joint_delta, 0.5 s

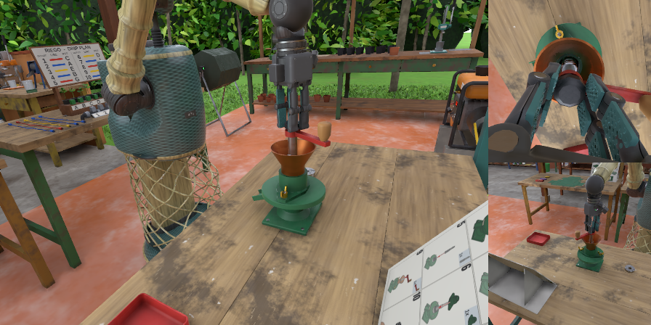R joints 144 -2 1 79 1 -64 114, 860 -194 265, 1 0 -100, 92 -39 1, 33. Torso joints 504. Base. Camera 1207 -730 453, -63 66 -41, 74 66 -8

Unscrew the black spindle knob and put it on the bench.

R494569593500375491167467 B500500500
